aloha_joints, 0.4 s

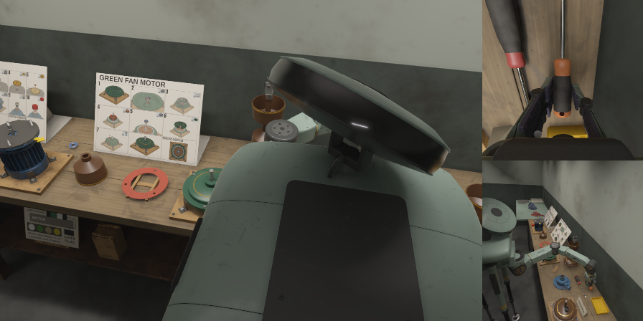R joints -28 95 91 83 91 86 37, 824 -142 41, 13 -1 -99, 99 -4 13, 31. Torso joints 594. Base. Camera -297 66 934, 74 16 -65, 22 -98 1
[-0.485, 1.654, 1.580, 1.453, 1.589, 1.494, 0.640, 0.26, 0.594, 0.000, 0.000, 0.000]

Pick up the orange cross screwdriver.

[-0.469, 1.778, 1.483, 1.392, 1.482, 1.613, 0.676, 0.23, 0.594, 0.000, 0.000, 0.000]
